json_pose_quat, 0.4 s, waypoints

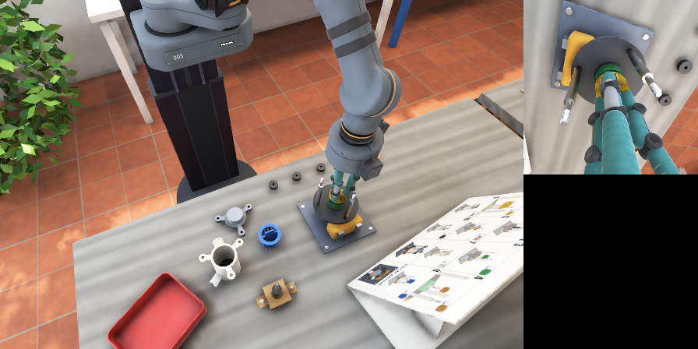R 590 211 948, 0 -1 -100, -50 -87 1, 20. Base. Camera 894 -88 1581, -55 20 -81, 39 92 -4
{"arm": {"position": [0.590, 0.211, 0.948], "rotation": [0.003, 0.966, -0.259, 0.002], "gripper": 0.020}, "base": [0.000, 0.000, 0.000]}

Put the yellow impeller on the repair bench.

{"arm": {"position": [0.590, 0.212, 0.958], "rotation": [0.002, 0.967, -0.256, 0.001], "gripper": 0.012}}
